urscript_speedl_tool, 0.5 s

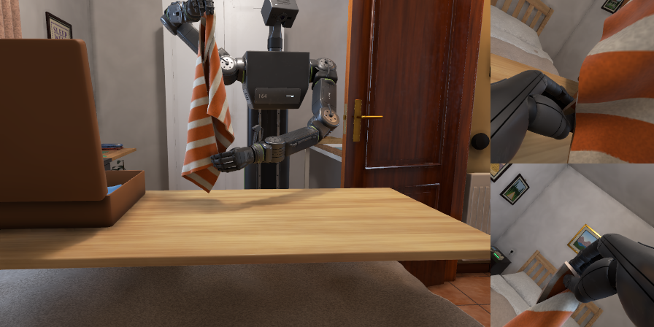R -108 -282 1054, 28 71 -64, 29 -70 -65, 0, tips 14 41 100, 17 53 106, 5 51 106, -10 43 103, -23 44 92. L -92 140 1017, -97 18 15, 15 0 99, 0, tips 13 -39 101, 17 -50 105, 4 -50 105, -11 -44 103, -23 -46 92. Base. Camera 1090, 0 15 99, 100 0 0

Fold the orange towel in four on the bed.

speedl(in_tool([-0.007, -0.003, -0.002, 0.00, 0.00, 0.00]), a=5) # right
rq_move(255) # right
set_thumb([0.000, 0.000, 0.000]) # right
set_index([0.000, 0.000, 0.000]) # right
set_middle([0.000, 0.000, 0.000]) # right
set_ring([0.000, 0.000, 0.000]) # right
set_little([0.000, 0.000, 0.000]) # right
speedl(in_tool([0.000, -0.001, 0.005, 0.00, 0.00, 0.00]), a=5) # left
rq_move(255) # left
set_thumb([0.000, 0.000, 0.000]) # left
set_index([0.000, 0.000, 0.000]) # left
set_middle([0.000, 0.000, 0.000]) # left
set_ring([0.000, 0.000, 0.000]) # left
set_little([0.000, 0.000, 0.000]) # left
set_base([0.005, 0.016, -0.051])
